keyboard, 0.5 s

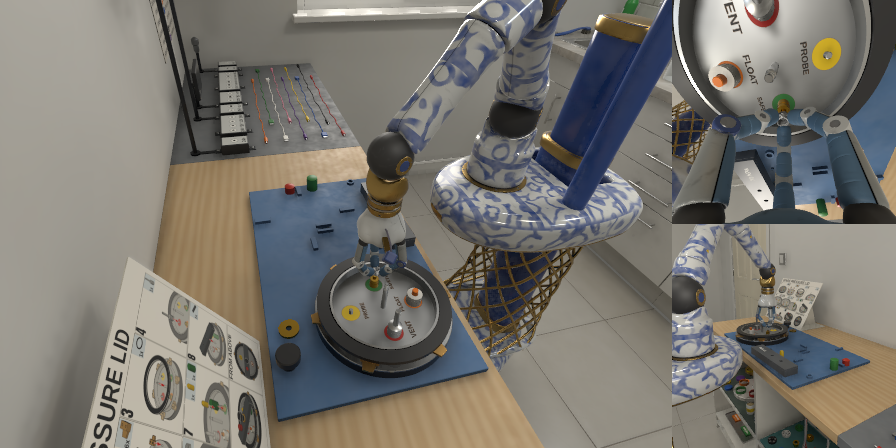R 94 549 518, 0 100 -1, -89 1 45, 12, tips 0 -15 145, 12 7 145, -11 6 145. Base. Camera 639, 2 64 76, 100 -3 0

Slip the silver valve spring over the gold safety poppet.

> a1 f9 w3 x12
